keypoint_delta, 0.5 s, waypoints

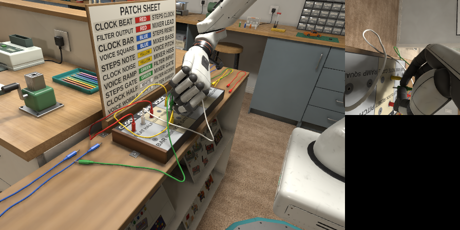R 14 340 611, -67 72 -18, 27 1 -96, 0, tips 24 53 155, 26 78 157, 9 64 90, -14 61 80, -31 59 73. Base. Camera 421, 3 51 86, 100 -6 0

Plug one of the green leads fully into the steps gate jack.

R499501499519517510521517502t500504498i500496498m500500499r500500499l501500500
